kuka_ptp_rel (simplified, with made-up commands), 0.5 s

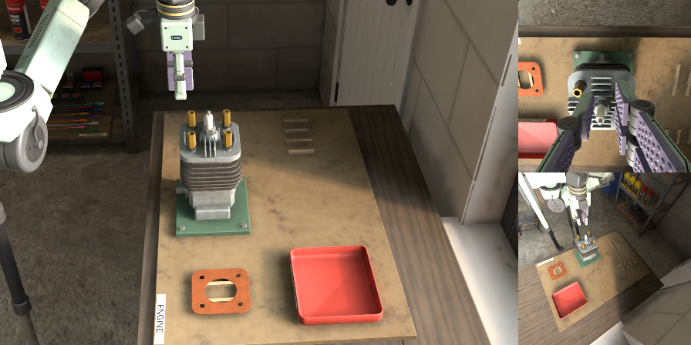R joints -73 112 50 113 50 113 123, 542 45 312, -1 -1 -100, 0 100 -1, 21. Torso joints 617. Base. Camera 593 -1036 1005, 7 76 -64, 100 -7 2

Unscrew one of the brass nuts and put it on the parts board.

PTP_REL {A1 -2.64, A2 0.43, A3 1.61, A4 -1.90, A5 1.26, A6 -0.22, A7 5.12}
